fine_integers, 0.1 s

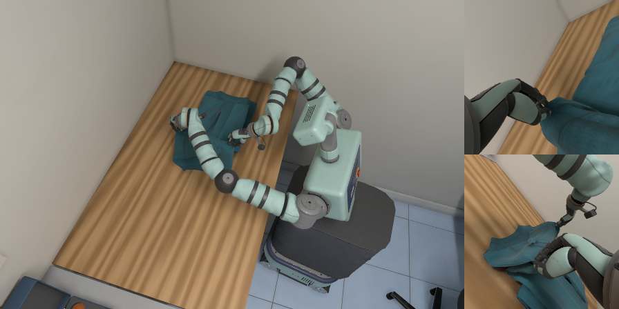R 508 34 930, 13 3 -99, 97 22 13, 0, tips 13 37 102, 16 49 105, 3 49 104. L 766 71 930, 0 0 -100, -96 29 0, 1, tips 15 -34 103, 19 -46 105, 4 -48 104. Base. Camera 240 795 2061, 19 -52 -83, -91 -41 5
50821,3399,92974,19081,23801,1568,0,1293,3662,10209,1644,4910,10460,298,4914,10382,76641,7145,93046,18658,-25274,58,87,1476,-3382,10291,1905,-4646,10465,411,-4812,10407,0,0,0

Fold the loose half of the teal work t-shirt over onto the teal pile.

50723,4421,93031,18910,24019,1679,0,1441,4892,9671,1680,3857,10065,330,4557,10204,76476,8677,93065,18868,-25090,21,0,1502,-4809,9639,1714,-3458,9943,377,-4440,10230,15,-73,-166
